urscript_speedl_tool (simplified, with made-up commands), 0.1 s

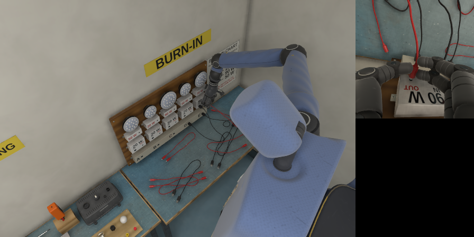R 110 1268 1289, -17 98 -4, -59 -13 -80, 6, tips 0 -15 158, 15 14 159, -15 13 161. Base. Camera 1424, -6 73 68, 100 8 0

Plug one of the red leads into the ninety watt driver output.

speedl(in_tool([-0.015, -0.003, 0.001, 0.00, 0.00, 0.00]), a=5)
rq_move(255)
set_thumb([0.000, 0.000, 0.000])
set_index([0.000, 0.000, 0.000])
set_middle([0.000, 0.000, 0.000])
set_base([0.000, 0.000, 0.00])
